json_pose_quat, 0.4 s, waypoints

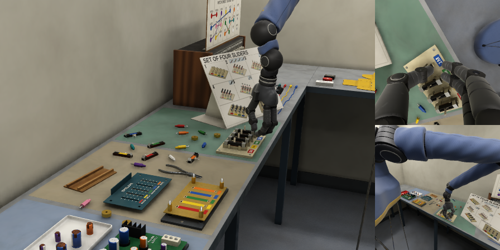R 341 -568 903, 6 -15 -99, -37 91 -16, 17, tips 0 -20 175, 15 19 178, -15 19 178. Base. Camera 902 998 1465, -18 -93 -32, -98 18 2
{"arm": {"position": [0.341, -0.568, 0.903], "rotation": [0.016, -0.193, 0.978, -0.080], "gripper": 0.017, "thumb": [0.000, -0.020, 0.175], "index": [0.015, 0.019, 0.178], "middle": [-0.015, 0.019, 0.178]}, "base": [0.000, 0.000, 0.000]}

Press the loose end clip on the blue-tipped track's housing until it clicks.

{"arm": {"position": [0.340, -0.567, 0.894], "rotation": [0.011, -0.193, 0.979, -0.067], "gripper": 0.015, "thumb": [0.000, -0.021, 0.177], "index": [0.015, 0.017, 0.177], "middle": [-0.015, 0.017, 0.178]}}
